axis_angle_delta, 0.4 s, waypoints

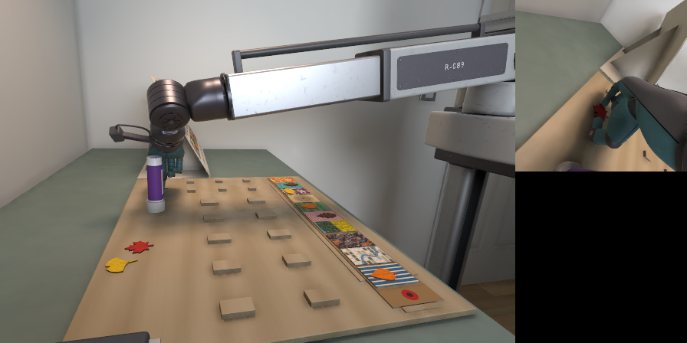R 792 -214 874, 0 -5 -100, -1 -100 5, 8, tips 18 26 104, 18 67 105, 7 32 79, -8 29 71, -17 30 62. Base. Camera 830 454 1100, -37 -89 -26, -93 36 5

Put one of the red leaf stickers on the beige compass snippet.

position: 0.0 0.0 1.0; gripper: 0.0; thumb: 0.0 0.3 -0.2; index: 0.1 -0.5 -0.2; middle: 0.0 0.0 -0.4; ring: 0.0 0.0 -0.6; little: 0.0 0.0 -0.2
base: 0.0 0.0 0.0
